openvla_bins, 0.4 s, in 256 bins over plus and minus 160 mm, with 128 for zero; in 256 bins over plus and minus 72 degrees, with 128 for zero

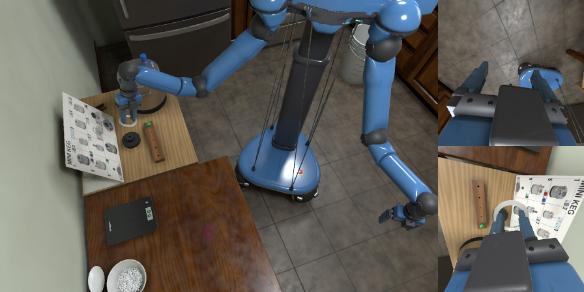R -387 -115 1207, -21 74 64, -75 30 -59, 33. L 717 314 1156, 3 53 85, -96 -23 17, 94. Base. Camera 1250, -3 -53 -85

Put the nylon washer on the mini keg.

98 66 173 133 129 128 96 128 128 128 128 128 128 255 128 128 128
